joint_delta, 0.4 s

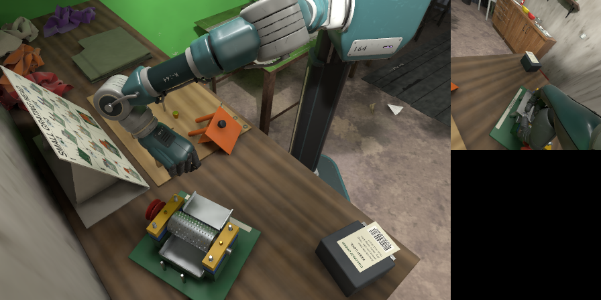R joints 114 23 112 79 76 99 26, 390 -517 963, -1 1 -100, 50 87 0, 4, tips 18 33 107, 18 58 108, 7 45 63, -10 42 56, -22 42 51. Torso joints 668. Base. Camera 838 -439 1556, -64 4 -77, 8 100 -2

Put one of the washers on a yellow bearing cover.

R442538553387559459600496t500505497i501494497m500500500r500500500l500500500 B500500500
